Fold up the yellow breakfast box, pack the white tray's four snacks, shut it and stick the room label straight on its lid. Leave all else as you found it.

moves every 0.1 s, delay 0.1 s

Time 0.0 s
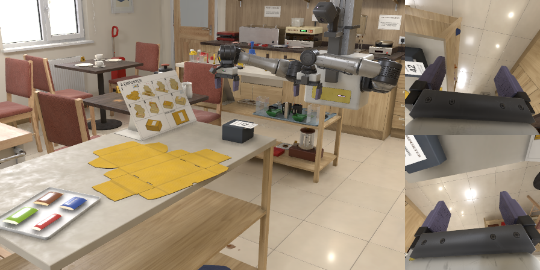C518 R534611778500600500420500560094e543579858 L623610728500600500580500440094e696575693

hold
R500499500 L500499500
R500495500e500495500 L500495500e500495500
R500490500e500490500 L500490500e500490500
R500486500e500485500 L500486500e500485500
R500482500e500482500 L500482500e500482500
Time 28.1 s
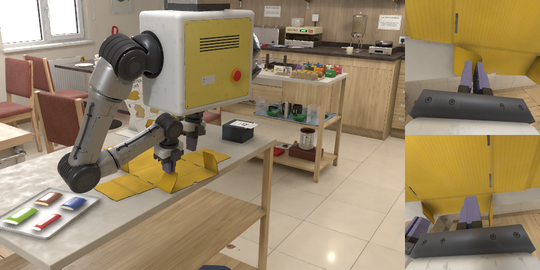C518 R489640645493599493572510569000e549570703 L473644600490595528572487568017e412622543

R475493538e491480508 L497482502513498514500
R474497538502500499500 L496482502513498514500
R473499538502500498500 L495483499513498514500e509503501
R473501537502500498500 L492486495513498515500e513507482
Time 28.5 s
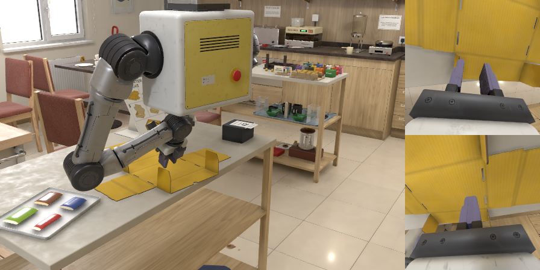C518 R479638661495600495572507569000e545563706 L471637601471584545573489568032e414623547

R473501537 L490491491513498515500e512507470
R474502537502500499500 L487496488514498514500e506504465
R473501538502500498500 L486499488514497514500e504501463
R473501536502500498500 L487500488513497515500e506500464
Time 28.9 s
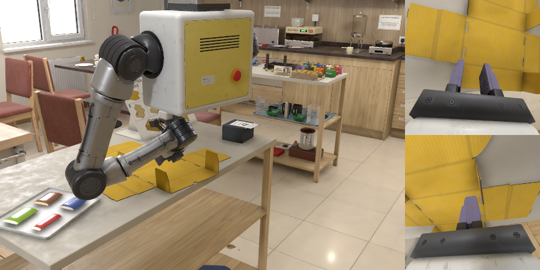C518 R469639675497600497572504569000e540561707 L467634597455569558573490568032e418625537

R477500534502500498500 L490499491513498515500e508499466
R482501528502500498500 L492498493514498515500e510500467
R487500518 L494498495511498512500e509499475
R494500508 Le505499488
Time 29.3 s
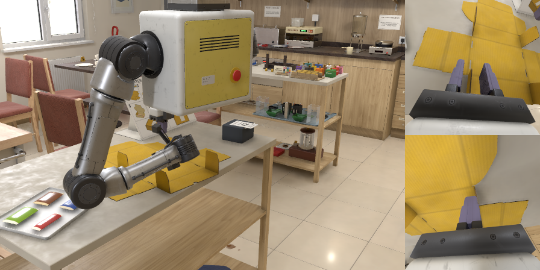C518 R459639688500600499572500569000e532559707 L463634593441545567572493569032e421625522

hold
hold
hold
hold
R499511502500499500500 L500507502506499502500e504501493
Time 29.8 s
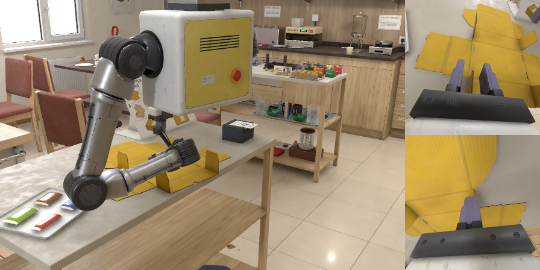C518 R459639689500600500572500569000e531559707 L463634593439542567572493569032e422624519

R498522504500498500500 L500515503512498505490e510501487
R500531501 L501518501512497507500e514501486
R502532499 L502517501509498507500e514501489
R504526497 L502514502506499505500e510501494
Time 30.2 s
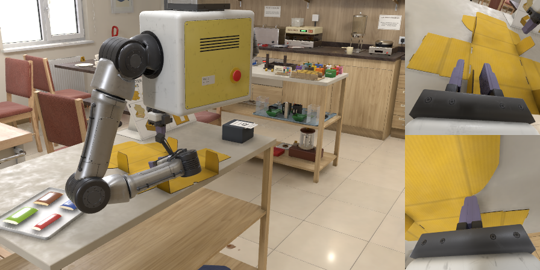C518 R458649690500600499571500570000e529565705 L463639594434528570570489570032e427625514

R504516496 L500510501503500503500
R502506498 L500505501
hold
hold
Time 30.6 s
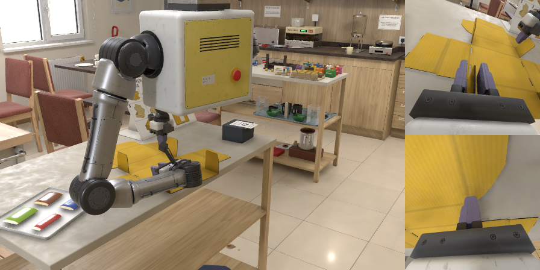C518 R460655689500600500571500570000e528567704 L463643594433522571571488570022e428625513

L500500500500500500478
hold
hold
hold
hold
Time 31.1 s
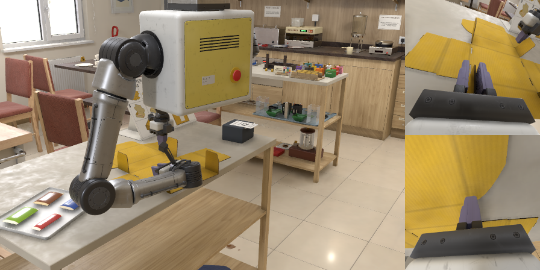C518 R460654689500600500571500570000e529567705 L463643594433522571571489570012e428625514

hold
hold
R503496497
R506491494
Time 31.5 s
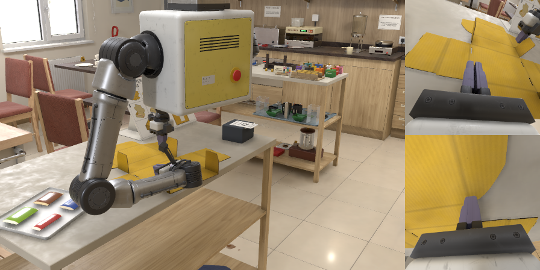C518 R460654689500600500571500570000e529567705 L463643594433522571571488570003e428625514

R509486492
R511482490
R513480488
R516481486501500500500
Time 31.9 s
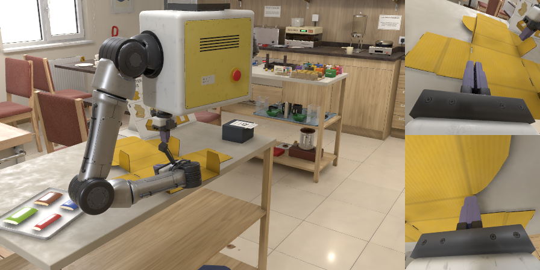C518 R463648685500600500571500570000e533565706 L463643594435522572572489568003e428625513

R519483482503500503500
R521485479505500506500
R523489477507500507500
R524494476507500507500e521501498 L497500501500494499500
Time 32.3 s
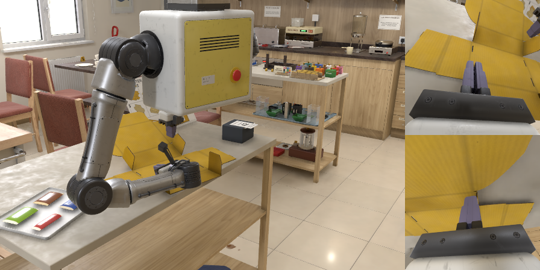C518 R471640679493600507571500571000e541562706 L464643594437523574574489567003e426625513

R525498476507500507500 L495500503498494496500
R524502477507500507500 L492500505495495492500
R522506478507500507500 L489500506493495489500
R519510481506500506500 L488500507491495487500
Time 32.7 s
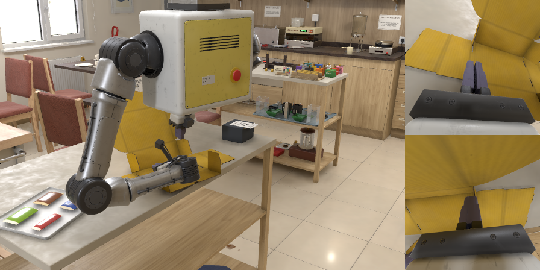C518 R480639669482597518571500571000e550563705 L462643595438533572572486568003e426624513

R516512484504500505500 L487501508490495486500
R513512488503501504500 L487501508490495485500
R507510494 L487502508489495485500
R502506498 L488503507488495485500e496501508
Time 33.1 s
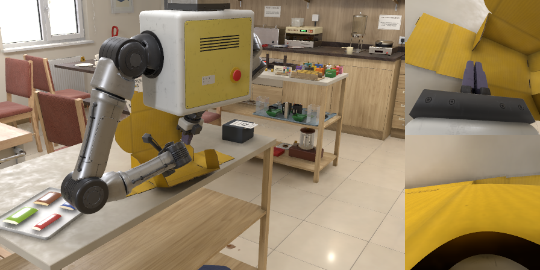C518 R486642663476594524571501570000e555569702 L458643598447555564567481572003e423623512

R501504499 L488504506488495485500
L488504506488495485500
L489505506488495486500
L490506505488495486500
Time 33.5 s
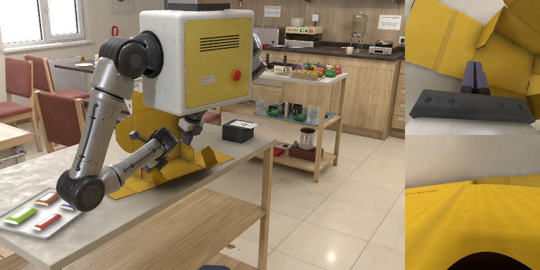C518 R486642663476594524571500570000e555570702 L453644601460576552560479577003e420623515

L490507505487494486500
L491508505487495486500
L491509504487495486500
L492509504487495486500
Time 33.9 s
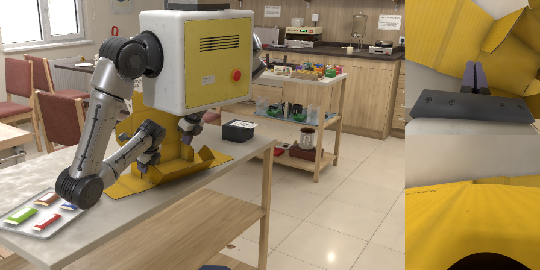C518 R486642663476594524571500570000e555570702 L449647603477590536552480583003e418623518

L493510503487495487500
L493510503487495487500
L494510503486496487500
L495510504486498488500
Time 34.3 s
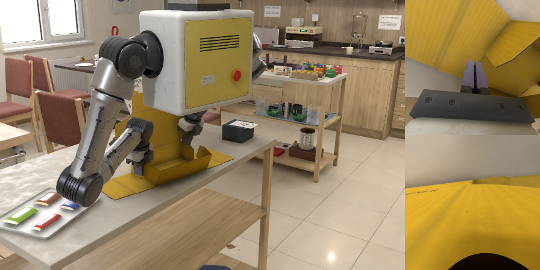C518 R486642663476594524571501570000e555570702 L446652605498599515542487590003e418624524

L496510503486499488500
L497510503487499489500
L498509502489499490500
L498507501491500491500
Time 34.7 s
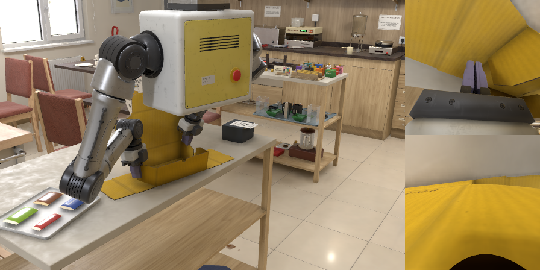C518 R486642663476594524571501570000e555570702 L445656606513599499541496591003e417624528

L499504501494500495500
L500501500498500498500
hold
hold
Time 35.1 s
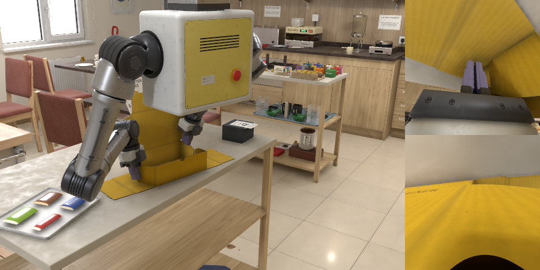C518 R486642663476594524571501570000e555570702 L444657607519598493540499591003e417624531

hold
R512496504498499500500e514488501
R524490510494499500500
R536492517489500500500
R541499520485500501500
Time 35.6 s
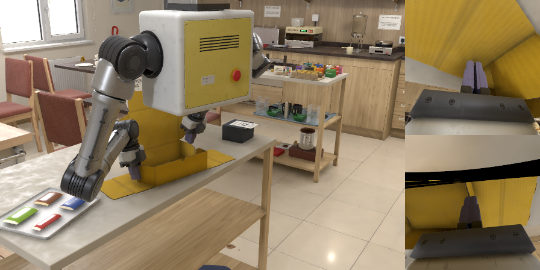C518 R491640665476595520571503571000e562565702 L444657606519598493540499592003e417625531

R545503521482500501500 L500502499500500498500e503501498
R545503522482500501500 L500502499501500497500e503501496
R544504522482500501500 L500502499502500496500
R542507521483500502500 L500502499502500496500
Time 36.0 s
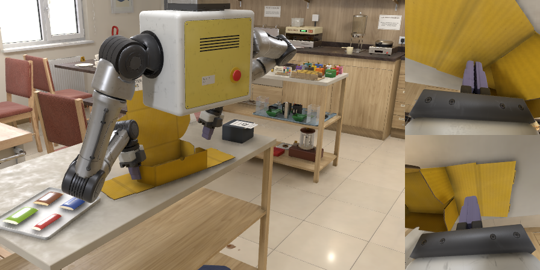C518 R509640674475597497571521567000e587551694 L444657606520598494540497592003e418625530

R536518520485500503500 L500502499502500496500
R529529518488499503500 L500502499502500496500
R521536514492499503500
R513535509496500503500 L500501500
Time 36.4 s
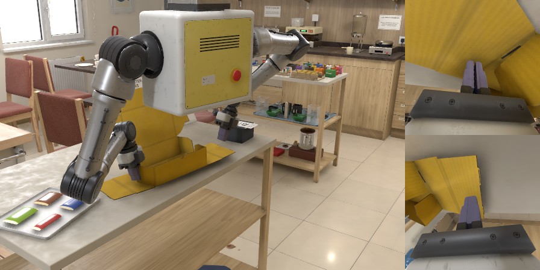C518 R525648682471593476570538561000e595546688 L444657606525597498540492591003e418624528

R501523500498500502500
R492508492 L500501500501500499500
R490497491
R493490493 L500500500500500500500
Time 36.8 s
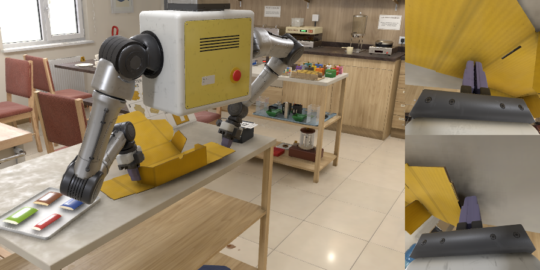C518 R526657683468591472568542559000e591551691 L444658606526597498540491591003e418624527

R493481494499500502500 L500499501498500502500
R490473491496500505500 L501499502496500503500
R485468487494499507500 L502499502496500504500
R481466483492499508516 L502499502497499504500
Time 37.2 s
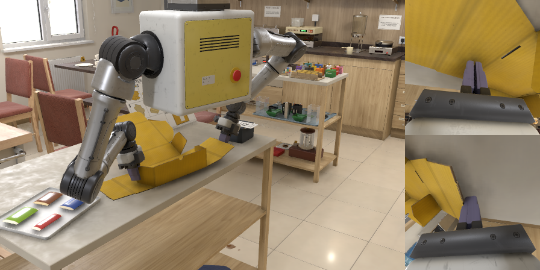C518 R523650680465589470567546558000e594548690 L444657606523597495541495591003e417624529

R478467480492500509500 L501499501
R476470478492500509536 L501500500499499501500
R475478478495500506500 L500500500
R474487477498500502540e488503510
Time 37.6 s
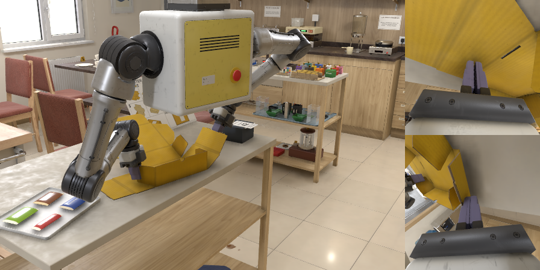C518 R514636673455580461561560553004e597545687 L444657606519598493541499591003e418625531

R474496477502500498540e479505516
R474503478504500496540
R476507478504500495540
R477508479504500495540
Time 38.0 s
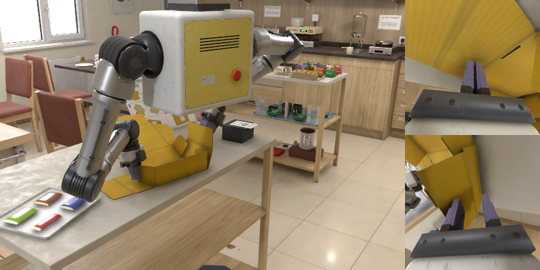C518 R502634662457582463562557554045e585549695 L444657606519598493541499591003e418625531

R478509481504500495535
R479511481503500496500
R480512482
R482513484501500499500
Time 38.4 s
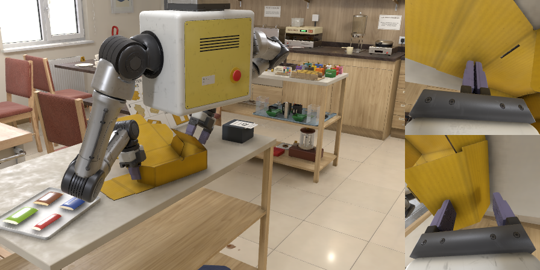C518 R494638655462586467565551557076e576555699 L444657606519598493541498591003e418625531

R488516490502500498493 L501500501
R494520495503500497482 L501500501499499500500
R498520498507500492500
R500518500511500487470
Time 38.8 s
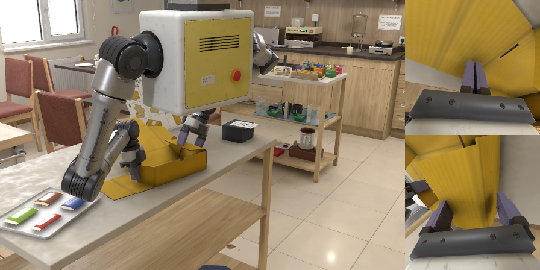C518 R489645650465588469566547558080e565565701 L444657606519598492541499591003e418625531

R502516502513500485500
R503519503514500484476e467515503
R505524504514501482500e463516503
R506529505515501481472
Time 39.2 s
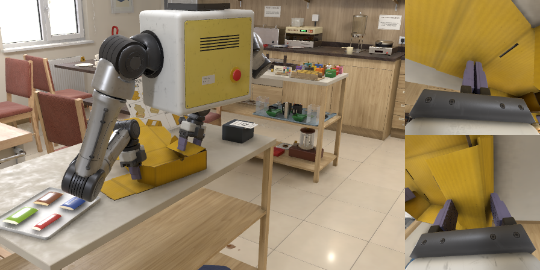C518 R489646650478596482571529564063e558567702 L445657607518598493541499591003e418624531

R500500499500500500500 L499500499500500500500
R500501499496500504500
R500504498499500500505
R498504498 L501500501
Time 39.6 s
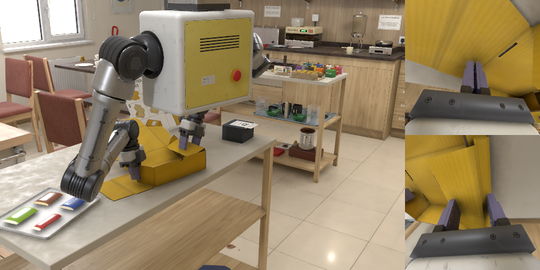C518 R489645650478596482572528564051e559567702 L444657606518598492543499590003e417625531

hold
R500503498502500497500
hold
hold
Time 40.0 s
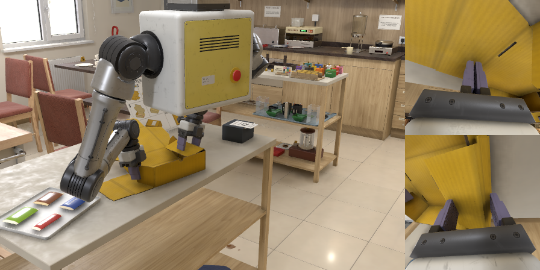C518 R488645649480597484572526564063e557567702 L444657606518598492543499590003e417624531

R502503501
hold
hold
hold
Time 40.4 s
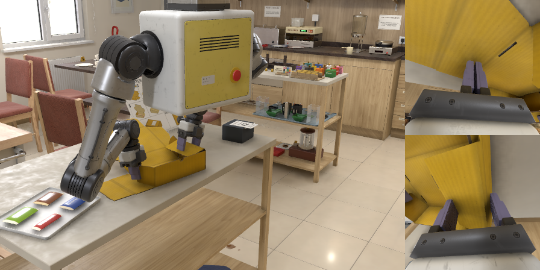C518 R488645649480597484572525565063e556567702 L444657606518598493543499590003e417624531

hold
hold
hold
hold
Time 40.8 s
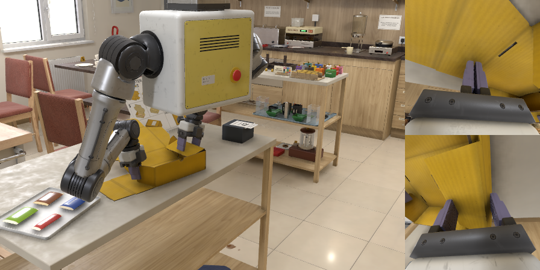C518 R488645649481597484572525565063e556567702 L444657606518598493543499590003e417624531

R502500501494499504509 L500500501
R503496501489497509518 L499499501
R503490502489498511500e524484498 L499499502500499501500
R502485502490500511511e522482498 L498499501501500501500
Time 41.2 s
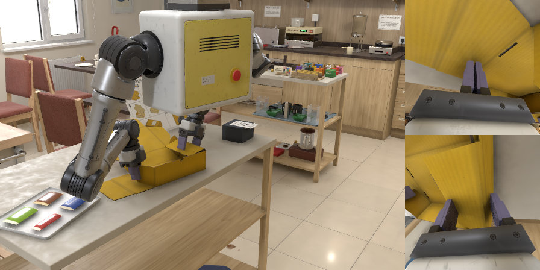C518 R489645650475594476569534564063e561565702 L444657606518598493542499591003e417624531

R506485507493500508500e523483496 L497500501
R513488512495500505483e525481495
R518489517
R520488520498500502460
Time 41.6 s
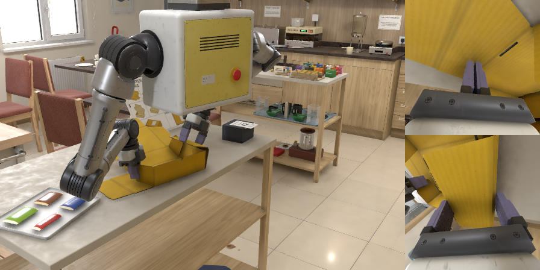C518 R492639652464587466564549559081e571558701 L443656607517598494542498591003e417624531

R522489521499500501500
R524491523500500500460 L500500500500500501500
R525493523501500498467 L500497499503500503500
R525493524503500497461 L501495498506500506500
